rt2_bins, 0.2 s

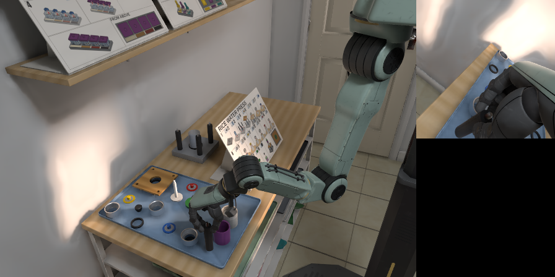R 369 387 135, 0 0 -100, 98 21 0, 16, tips 19 36 148, 31 70 149, 8 73 150, -13 51 68. Base. Camera -70 902 877, 53 -66 -53, -80 -59 -6

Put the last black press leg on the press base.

0 153 120 144 128 127 121 251 128 128 128 128 128 128 128 128 128 128 128 128 128 128 128
